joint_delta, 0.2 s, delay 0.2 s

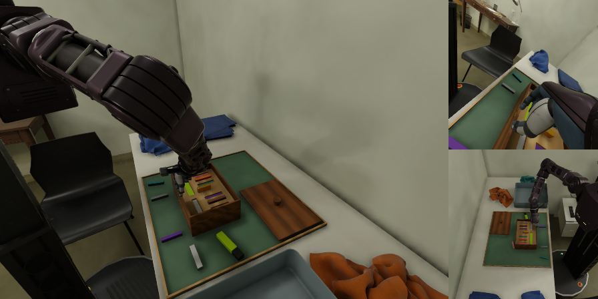R joints 20 83 -72 113 113 -26 -69, 253 -260 131, -14 6 -99, 40 92 0, 14, tips 12 21 104, 13 58 105, 6 37 62, -9 34 55, -18 32 50. Torso joints 819. Base. Camera -45 -729 573, 64 59 -49, 66 -75 -3

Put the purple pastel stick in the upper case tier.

R368492484414755516179499t500499500i500501500m500500499r500500500l500500500 B500500500
